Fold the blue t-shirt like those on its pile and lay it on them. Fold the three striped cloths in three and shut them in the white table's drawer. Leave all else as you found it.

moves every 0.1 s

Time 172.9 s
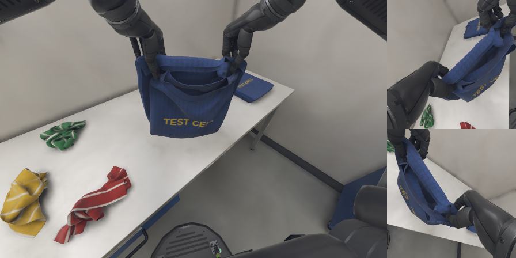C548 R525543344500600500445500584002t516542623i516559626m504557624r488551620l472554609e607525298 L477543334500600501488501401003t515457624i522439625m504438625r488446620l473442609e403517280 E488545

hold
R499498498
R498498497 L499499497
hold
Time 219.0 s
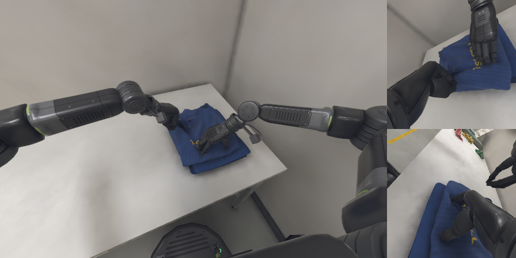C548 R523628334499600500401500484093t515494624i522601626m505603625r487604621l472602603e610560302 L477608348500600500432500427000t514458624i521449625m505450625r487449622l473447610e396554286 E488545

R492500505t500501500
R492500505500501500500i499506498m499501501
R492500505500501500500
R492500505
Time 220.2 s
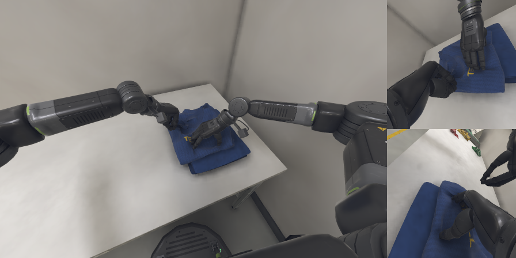C548 R516627340499600500401499487096t516494624i521605625m504604625r487604621l472602603e603560307 L477608348500600500432500427000t514458624i521449625m505450625r487449622l473447610e396554286 E488545

hold
hold
Ri500499501
hold
hold
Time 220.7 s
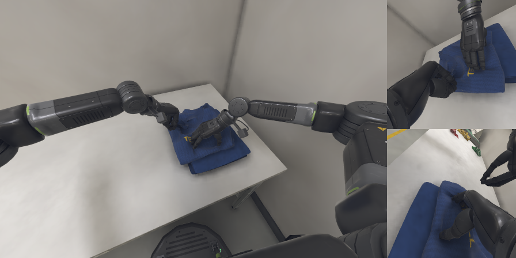C548 R515628340499600500401499487095t516494624i521604625m504604625r487604621l472602603e603560307 L477608348500600500432500427000t514458624i521449625m505450625r487449622l473447610e396554286 E488545

hold
Ri500499500
Rm499501501
Ri500499500
hold
Ri500499500
Rt499501500i500498501
Ri500497501m499501500
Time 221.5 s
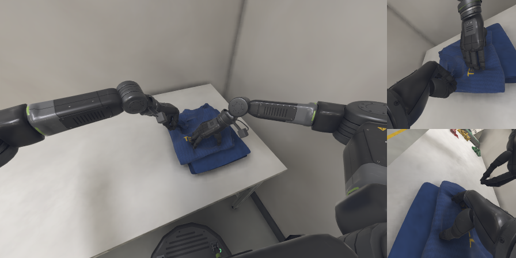C548 R515627340499600500401499487094t516494624i521603625m504604626r487604621l472602603e603560307 L477608348500600500432500427000t514458624i521449625m505450625r487449622l473447610e396554286 E488545

Ri500496501m500501499
Ri500496501
hold
Ri500497501
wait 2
Ri499497500m499502500
hold
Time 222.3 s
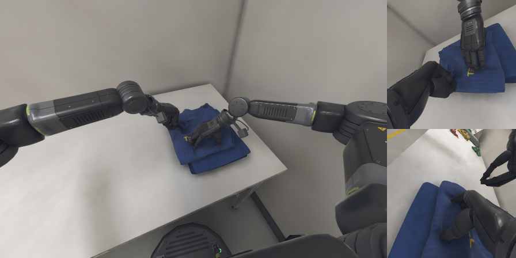C548 R515627340499600500401499488091t515494624i521598626m504604625r487604621l472602603e603560307 L477608348500600500432500427000t514458624i521449625m505450625r487449622l473447610e396554286 E488545

hold
hold
Ri500498501
hold
Ri500497501
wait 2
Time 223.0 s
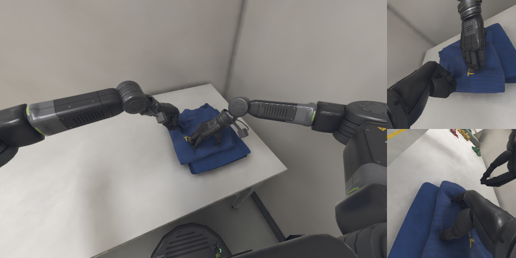C548 R515627340499600500401499488091t515494624i520597627m504604625r487604621l472602603e603560307 L477608348500600500432500427000t514458624i521449625m505450625r487449622l473447610e396554286 E488545

R500498499 L501500502500498500500t500501499i500499500m499497500r500497500l499497500
R500495499 L503500505500494500500t500511500i501488501m499492500r500492500l499491500
R499490499i501499500 L506501509500490500500t500520501i501482501m500481502r500480501l499483500
R499485499t500498500 L509502514501486500500t501519501i499483500m500480501r500484500l500483500
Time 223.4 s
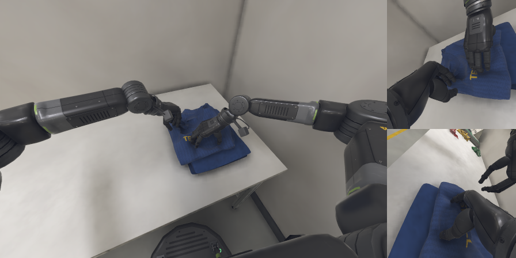C548 R516626340500600500401500488091t515494624i521595627m503605625r487604621l472602603e604560307 L479609350500600500438500422014t514469624i522438626m504441625r487439622l472437610e398554287 E488545

R500483499t500496500i500506499m500499500 L510503516501484500500i499488499r500491499l500490500
R500483499i500508498m501499500 L510503515500484500500m500493499r500493499l501493499
R503485499500503500500t500498500 L509503513500485500500t500502500
R508488498500508500500e509489493 L507503511500487500500
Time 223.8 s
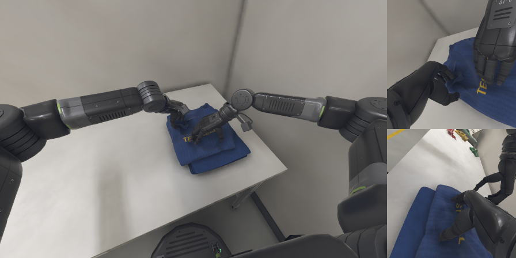C548 R517619340500600500400500491096t515490624i521599626m504604625r487604621l472602603e605557306 L484611358500600500460500408039t515480625i521426625m504426625r487426621l473424609e406554292 E488545

R515491498500512500500m500499500e514490488 L505502507500489500500
R519492498500515500500 L503502505501491500500
R520493498500516500500 L502502504501492500500
R520494498500516500500 L503503503500492500500
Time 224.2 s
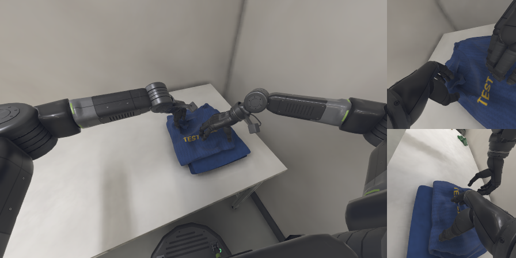C548 R525616340499600500401499513096t515490624i521599626m504604625r487604621l472602603e612554299 L485612361500600500473500404040t515481625i521426625m504426625r487425621l473424609e411555294 E488545

R520495498500516500500 L502502503500492500500e511498505
R521494498500516499500 L503502504500492500500
R521493498500516499500 L503501504501492500500
R521494498500516500500 L502503503500492500500
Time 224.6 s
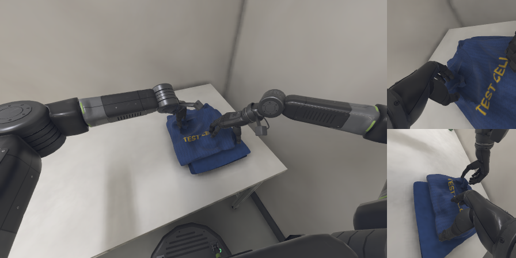C548 R534614339500600500407500536096t515490624i521599626m504604625r487604621l472602603e620553291 L487613363500600500485500401040t515481625i521426625m504426625r487425621l473424609e415555296 E488545

R520495498500516500500 L503503503500492500500
R520494498500516500500 L502502504500492500500
R520494498500516500500 L503502504500492500500
R521494498500517500500 L502502504500492500500
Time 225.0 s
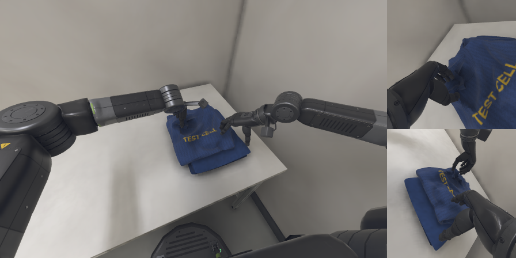C548 R542612339499600500417499555096t515490624i521599626m504604625r487604621l472602603e625553282 L488615365500600500495500400040t515481625i521426625m504426625r487425621l473424609e419556297 E488545

R517495498500514499500 L502501503501493500500
R513495498500510499500 L501500502501495500500
R507497499500506500500 L501500501500497500500
R502498499
